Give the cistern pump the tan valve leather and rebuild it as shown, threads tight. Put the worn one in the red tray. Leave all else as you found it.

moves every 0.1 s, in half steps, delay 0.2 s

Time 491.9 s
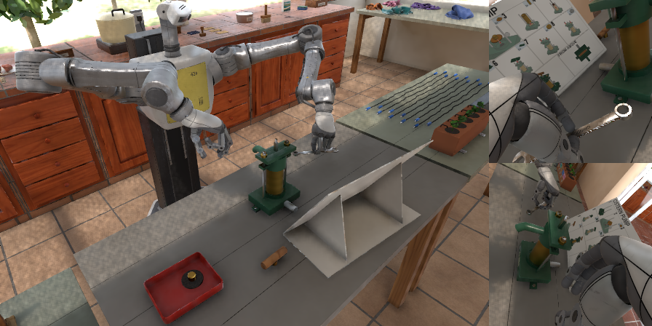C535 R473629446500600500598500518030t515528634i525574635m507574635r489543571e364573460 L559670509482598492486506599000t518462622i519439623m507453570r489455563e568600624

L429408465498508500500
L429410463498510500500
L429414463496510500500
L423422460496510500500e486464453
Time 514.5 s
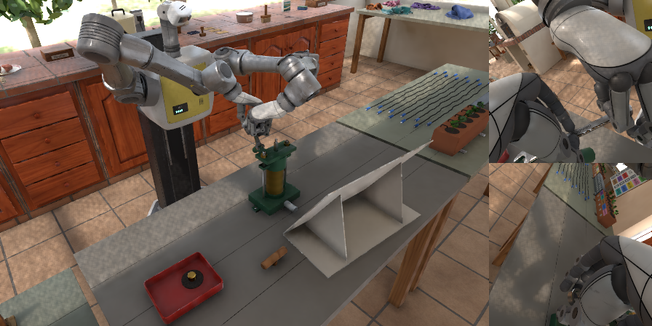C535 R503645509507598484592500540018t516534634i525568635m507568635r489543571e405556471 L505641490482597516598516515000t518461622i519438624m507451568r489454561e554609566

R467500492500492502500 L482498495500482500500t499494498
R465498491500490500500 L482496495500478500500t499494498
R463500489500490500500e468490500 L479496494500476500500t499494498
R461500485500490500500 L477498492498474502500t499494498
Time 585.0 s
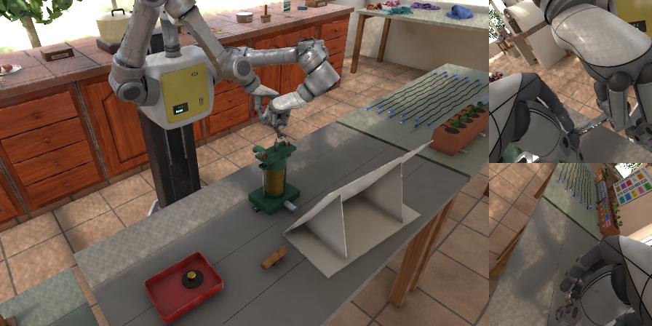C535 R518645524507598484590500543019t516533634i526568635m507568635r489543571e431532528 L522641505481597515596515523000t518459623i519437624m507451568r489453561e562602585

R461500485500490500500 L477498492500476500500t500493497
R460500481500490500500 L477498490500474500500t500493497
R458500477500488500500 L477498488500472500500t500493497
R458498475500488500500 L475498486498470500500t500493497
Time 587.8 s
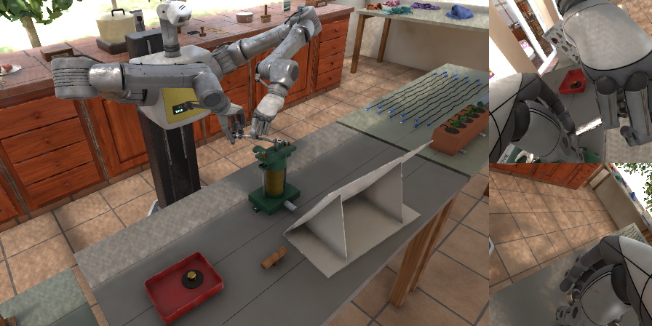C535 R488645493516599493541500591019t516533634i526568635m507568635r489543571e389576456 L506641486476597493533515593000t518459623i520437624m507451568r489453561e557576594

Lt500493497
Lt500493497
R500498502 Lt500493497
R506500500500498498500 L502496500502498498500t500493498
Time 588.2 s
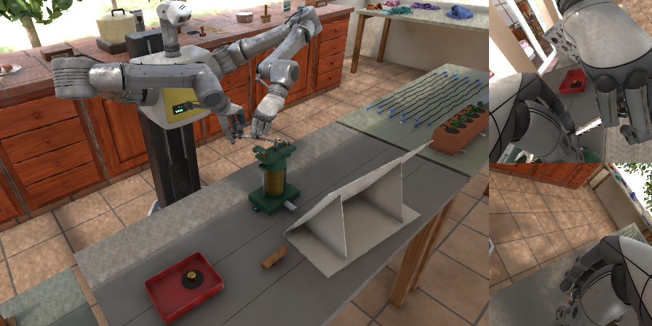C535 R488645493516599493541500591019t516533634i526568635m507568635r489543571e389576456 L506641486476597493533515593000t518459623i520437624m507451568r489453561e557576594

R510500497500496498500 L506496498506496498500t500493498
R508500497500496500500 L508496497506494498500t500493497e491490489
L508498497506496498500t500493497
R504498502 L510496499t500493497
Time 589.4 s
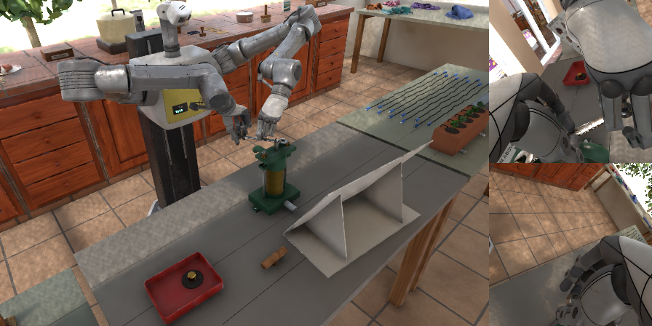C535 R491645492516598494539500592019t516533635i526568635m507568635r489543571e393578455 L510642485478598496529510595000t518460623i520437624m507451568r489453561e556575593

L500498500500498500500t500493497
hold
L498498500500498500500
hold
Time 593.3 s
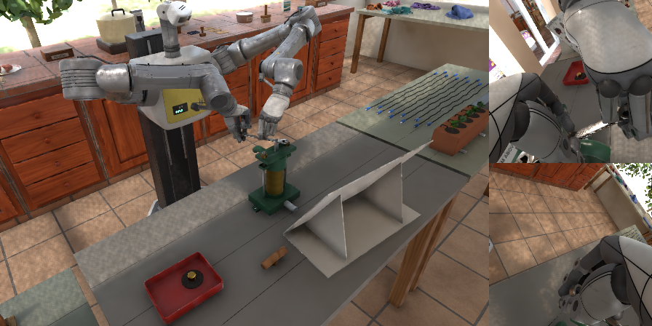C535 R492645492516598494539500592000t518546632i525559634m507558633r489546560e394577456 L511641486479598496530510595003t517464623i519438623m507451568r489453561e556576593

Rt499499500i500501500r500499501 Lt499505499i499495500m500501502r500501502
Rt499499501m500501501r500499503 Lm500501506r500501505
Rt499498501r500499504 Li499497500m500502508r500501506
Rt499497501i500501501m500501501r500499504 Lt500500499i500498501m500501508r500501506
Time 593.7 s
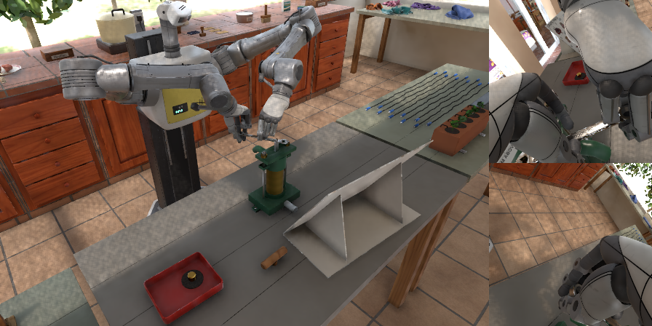C535 R492645492516598494539500592000t518545633i525559634m507559634r489546561e394577456 L511642485479598496530510595008t517467623i519434623m507452569r489454562e556576593

Rr500499504 Lt500499500m500500506r500501505
R498498502 Lm500500502r500502504
Rt500499500m500501500r500499503 L496498502502500500500m500499502
L494498500504500498500
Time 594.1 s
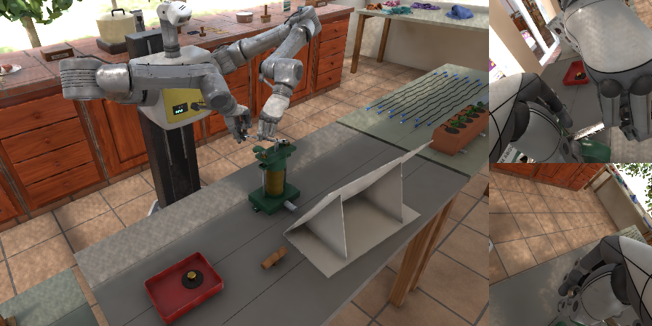C535 R492645492516598493539500592002t517542634i525561635m507560635r489544566e394577456 L511642485479598496530510595010t517468622i518431624m507453578r489455569e556576593

R500498496t500499500 L494496500504502498500
R499498488r500500501 L496494500506502498500
R504498498r500500501 L498492502506500498500
R509498513 L498490500506500498500
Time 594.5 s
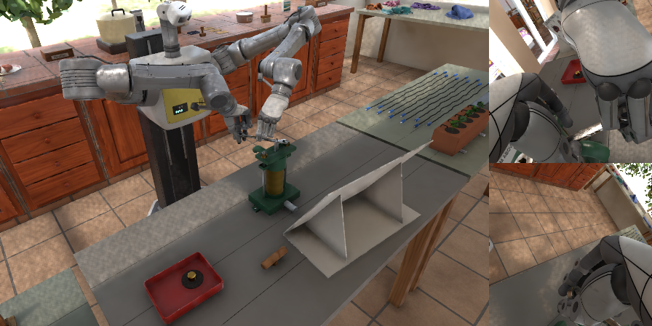C535 R492645491516598493539500592004t517541634i525561635m507561635r489544568e394577456 L510641485480598499531507595010t517468622i518431624m507453580r489457571e556575592

R509498511r500500501 L502492502
R504498494 L506496502
R503500490 L508498501r500500501
R506500498 L506498500
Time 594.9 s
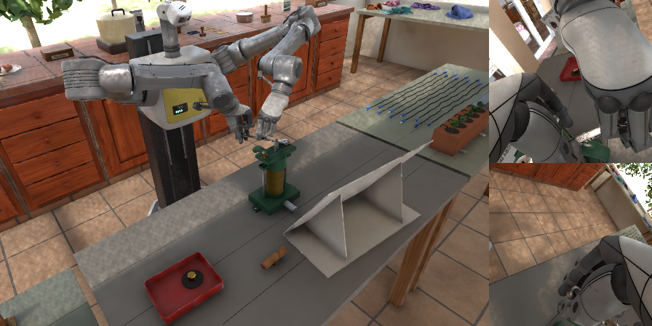C535 R494645492516598493539500592004t517541634i525561635m507561635r489544570e395577456 L511640485481598502531504595010t517468622i518431624m507453580r489457571e555575591

R510498503t500501500
R510496503
R504498502
R496498502
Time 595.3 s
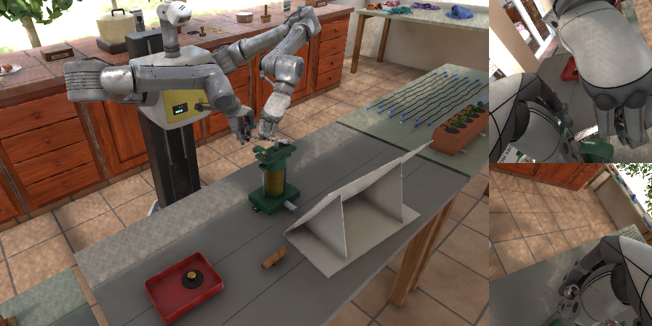C535 R496645491516598494539500592004t517541634i525561635m507561635r489544570e396578456 L512640485481598502531504595010t517468622i518431624m507453580r489457572e555576591

hold
R494498502
hold
hold
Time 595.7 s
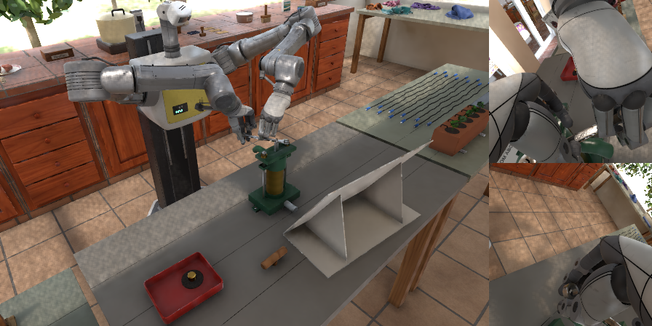C535 R496645491516598493539500592004t517541634i525561635m507561635r489544570e397578456 L512640485481598502531504595010t517468622i518431624m507453580r489457572e555576591

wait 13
R501498508500502500500 L498498504500502500500
R503498518500506500500 L500498506500506500500
R511498535500520500500e511470515 L503498514500518500500e510522497
R515498545500530500500e516452525 L508500521500530500500e516534497
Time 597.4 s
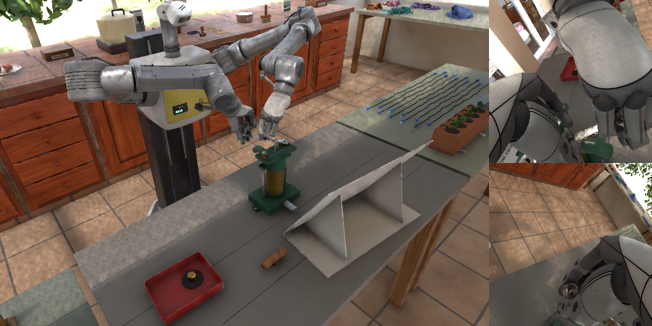C535 R496645491516598493540500592004t517541634i525561635m507561635r489544570e396578456 L512640485481598503532504595010t517468622i518431624m507453580r489457572e555576591

R513496535500522498500e513466519 L505498518500524500500
R505498518t500501500r500500501
L498498502500502500500
Rr500500501
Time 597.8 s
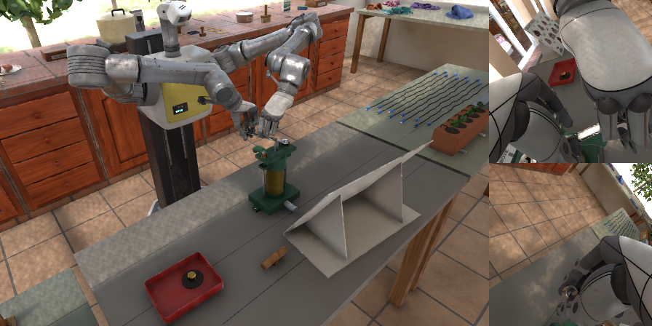C535 R498645498515598491553500585007t516538635i525561635m507561635r489544570e398571459 L513640488482598505546504589010t517468622i518431624m507453580r489457572e558580591

hold
Rt500502499
R500498506498504500500 L500498502500502500500
R507498517498516502500 L503498510500514498500
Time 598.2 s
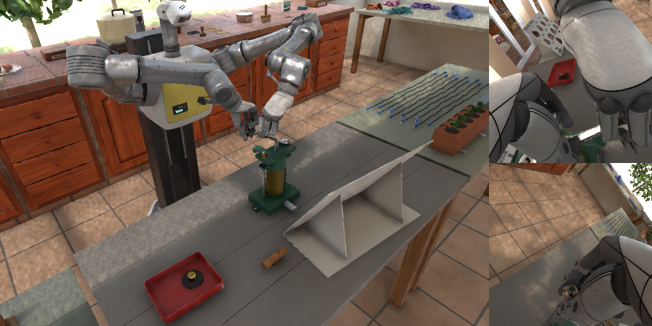C535 R498645498516598491553499585006t517539635i525561635m507561635r489544571e398571460 L513640488482598505547504588010t517468622i518431624m507453580r489457572e558580591

R516498529498528500500t500502499 L507500517500528498500
R523498536500532500500 L512498521500534500500
R523498538500530500500t501504499e537432559 L512498519500530502500
R516498525500518498500e527452544 L507498512500518502500
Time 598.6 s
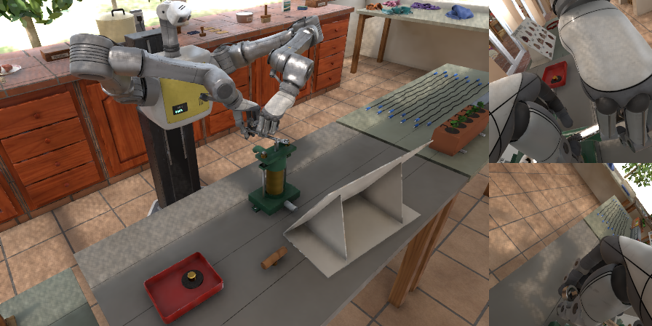C535 R500645501514598489564500577007t516538634i525561635m507561635r489544571e400565463 L514640490483598508558503582010t517468622i518431624m507453580r489457572e559583591

Rt501506499
Rt502509498
hold
Rt501507498
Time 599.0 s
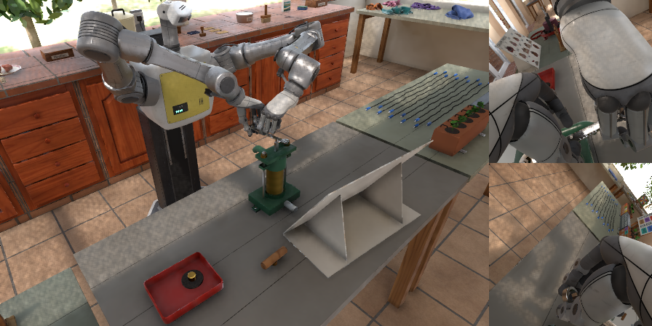C535 R503645505513598487572500570007t516537635i525561635m507561635r489544571e405555471 L516640492483598509566504575010t517468622i518431624m507453580r489457572e560588590

R498498504 L498498502
R500498506500504500500t501505499 L498498504500502498500
R511498517500512500500 L503498508500512498500
R522498528500520500500t501503500 L509498511500522500500
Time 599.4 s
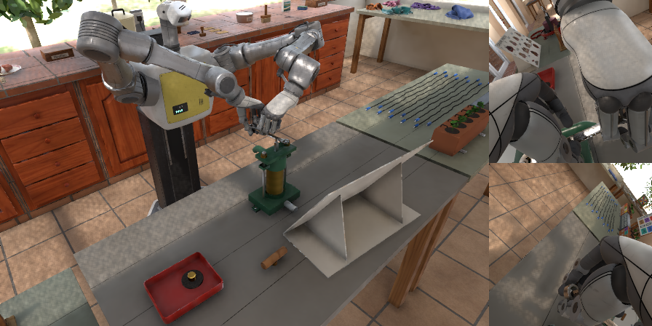C535 R503645505513598487572499570004t517541634i525561635m507561635r489544571e405555472 L516640492483598510566504575010t517468622i518431624m507453580r489457572e560588590

R531498534498522500500 L513498515500526502500
R530496530498518500500 L513498515500526500500
R519496519498512500500 L507498510500516500500
hold
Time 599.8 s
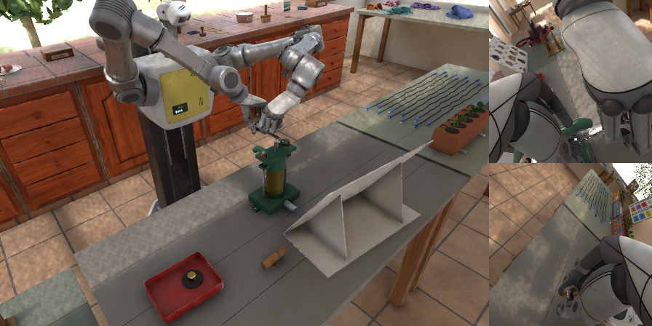C535 R508645509511598486580500560005t517540635i525561635m507561635r489544571e412545485 L518640494485598512576504564010t517468622i518431624m507453580r489457572e561591588

Rt501505498
L496498500
R502498506t501505498 L500498504500504500500e498498494
R515498515500506500500 L507498510500516500500
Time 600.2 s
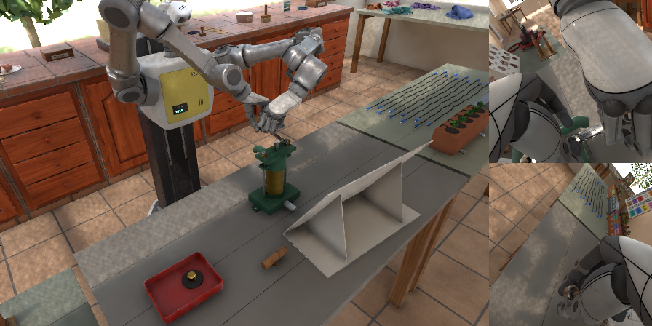C535 R509645510510598485582500557005t517540635i525561635m507561635r489544571e417540493 L519640495486598513579504561010t517468622i518431624m507453580r489457572e561592587

R528498520500512500500 L513498511500528500500
R538498525498512500500 L517500513500532500500
R538498521498510498500 L515500511500528500500
R523498512500506498500t501507498 L508500505500516500500
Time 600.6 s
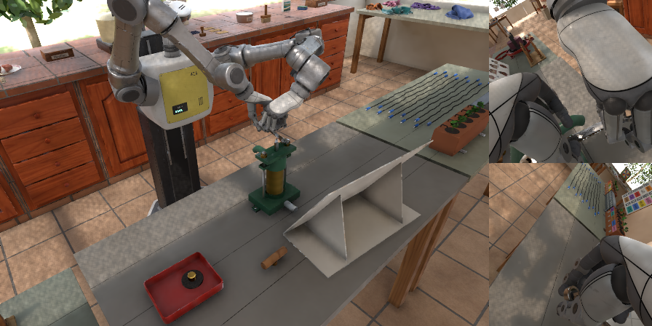C535 R513645512509599485585500552006t517539634i525561635m507561635r489544571e421537500 L521640496487598514587504549010t517468622i518431624m507453580r489457572e561593585

L502498502
hold
hold
R517498509498504500500t501507499 L502498504500510498500
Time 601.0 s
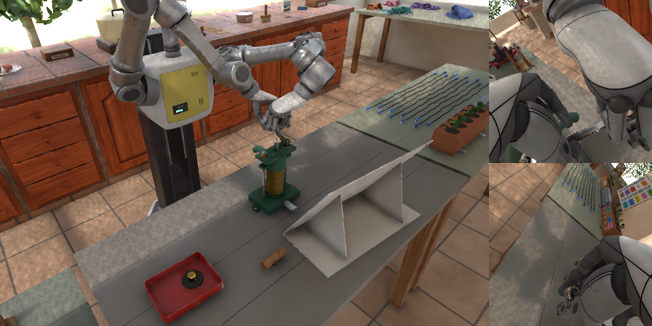C535 R517645514509598485587500549006t517539634i525561635m507561635r489544571e427536509 L523640497489598515591504540010t517468622i518431624m507453580r489457572e560596583

R533498515498508500500 L511498507500520498500
R541496517500510500500 L515500509500526500500
R539496513500510500500 L515500507500526500500e488504471
R525498508 L508500503502516500500e490502479
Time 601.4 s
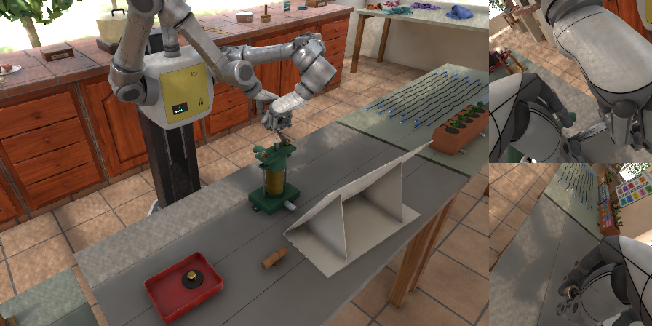C535 R521645516508598484589500546006t517539635i525561635m507561635r489544571e430535513 L524640498491598516595504532010t517468622i518431624m507453580r489457572e560596581

Rt502508498
Rt502509497
hold
R504498504 L500498502500502500500
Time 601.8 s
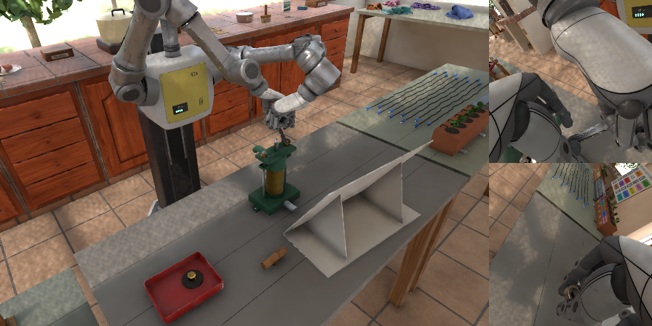C535 R525645516507598484590500543006t517539635i525561635m507561635r489544571e433536516 L526640498492598517597504523010t517468622i518431624m507453580r489457572e558597578

R510498505500504500500 L502498502500506500500
R516496505 L504498502500510500500
R512496505 L502498504500508500500
hold
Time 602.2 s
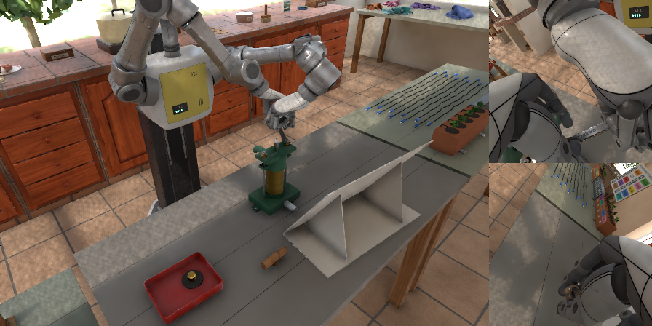C535 R526645517507598484591500541005t517540634i525561635m507561635r489544571e434536517 L526640498492598518598504520010t517468622i518431624m507453580r489457572e558597577

hold
hold
R494498502 L496500500500496500500
R486498501500498500500 L494500500500492500500
R482498501
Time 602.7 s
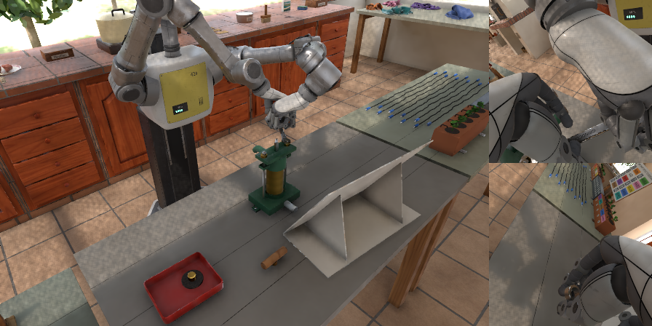C535 R527645517507598484591500541005t517540634i525561635m507561635r489544571e435537518 L527640499493598518598504518010t517468622i518431624m507453580r489457572e558597576

R480496500
R482496501t501503499 L496502502
R486498501t500501500 L496506502
R492500503t500499501i501500500 L496510502
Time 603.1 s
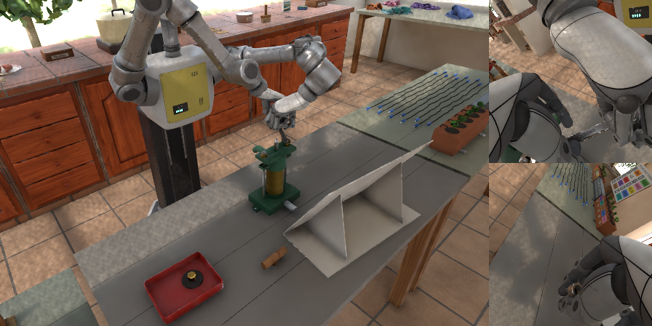C535 R524645517507598484591500542000t518545633i525561635m507561635r489544571e433536518 L527640499492598518598504521010t517468622i518431624m507453580r489457572e558597577

R494500502t499497501 L496510502
Rt499495501 L496508500
Rt499495501 L496502500
hold
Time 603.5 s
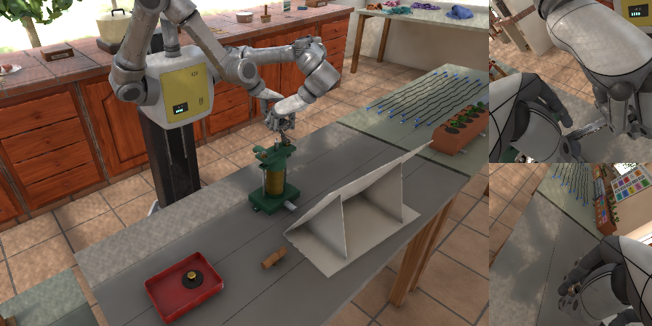C535 R522645517507598484591500542000t518545633i526561635m507561635r489544571e433535519 L526642499492598518598504521010t517468622i518431624m507453580r489457572e559598578

hold
hold
hold
R496498500
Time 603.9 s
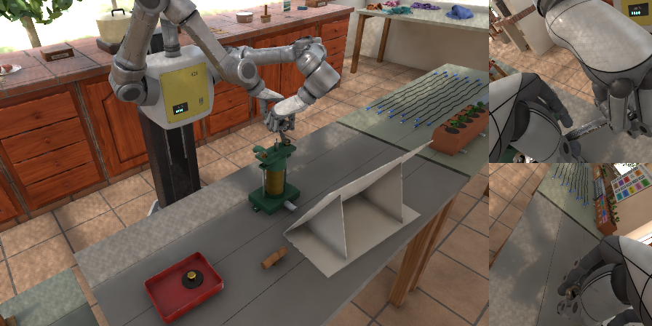C535 R522645517507598484591500542005t517540634i526561635m507561635r489544571e433535519 L526643499492598518598504521010t517468622i518431624m507453580r489457572e559599578

L496496500
hold
R496498500
hold
Lt500498500i500502500
Lt501495500i500505500
hold
Lt501495500i501505500
